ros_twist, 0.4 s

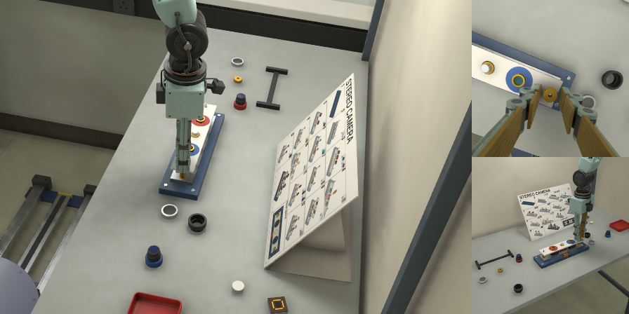R 640 190 894, 0 0 -100, 25 -97 0, 36. Base. Camera 889 -829 1851, -9 74 -67, 98 19 8

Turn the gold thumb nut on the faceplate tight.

twist: {linear: {x: 0.000, y: 0.001, z: 0.000}, angular: {x: -0.01, y: 0.00, z: 1.54}}
gripper: {position: 0.036}
cmd_vel: {linear: {x: 0.000, y: 0.000}, angular: {z: 0.000}}
